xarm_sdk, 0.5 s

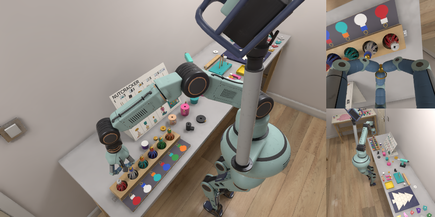R 302 551 157, 0 0 -100, 75 66 0, 8, tips 0 -11 132, 11 6 132, -10 5 132. Base. Camera -176 768 970, 49 -52 -70, -77 -64 -6
arm.set_servo_cartesian([301.9, 551.0, 156.9, -179.9, 0.0, 131.1])
arm.set_gripper_position(45)
arm.move_thumb(0.0, -11.3, 131.7)
arm.move_index(10.7, 6.2, 131.5)
arm.move_middle(-10.2, 5.4, 131.8)
base.move(0.0, 0.0, 0.0)

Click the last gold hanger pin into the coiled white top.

arm.set_servo_cartesian([293.9, 587.8, 138.5, -179.8, -0.2, 149.8])
arm.set_gripper_position(0)
arm.move_thumb(0.0, -4.4, 127.5)
arm.move_index(-0.2, 1.0, 122.6)
arm.move_middle(0.5, 0.1, 123.6)
